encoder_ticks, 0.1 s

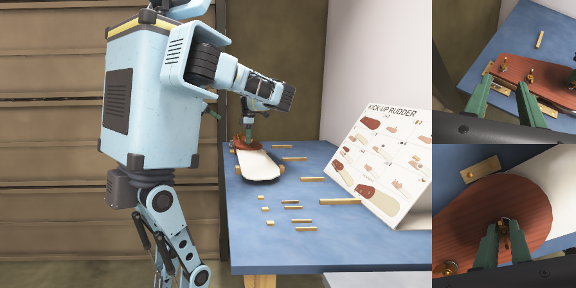R joints 81 11 -84 81 -109 88 118, 463 -5 68, 0 1 -100, -75 -67 0, 16. L joints 20 43 -18 134 -147 66 21, 451 216 168, 75 -35 -57, -42 -91 0, 35. Torso joints 507. Base. Camera -459 -889 348, 61 76 -23, 77 -63 -2
2970,2170,1087,2969,812,3054,3388,16,2279,2543,1842,3574,373,2796,2283,35,507,0,0,2048

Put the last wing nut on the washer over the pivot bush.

2952,2169,1111,2968,791,3071,3636,0,2280,2542,1841,3574,373,2797,2283,35,507,0,0,2048
